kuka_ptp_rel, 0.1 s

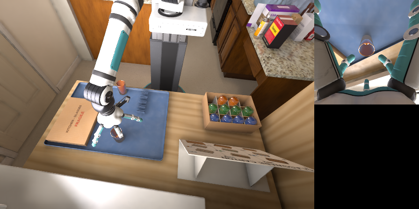R joints 15 64 62 0 54 -19, 725 -173 935, 0 0 -100, 100 7 0, 158, tips 0 -118 127, 111 -36 129, 25 35 147, -69 95 129, -40 -13 147. Torso joints 806. Base. Camera 986 47 1552, -56 -6 -83, -14 99 2

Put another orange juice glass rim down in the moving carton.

PTP_REL {A1 0.04, A2 1.33, A3 -0.80, A4 0.00, A5 -0.52, A6 -0.04}
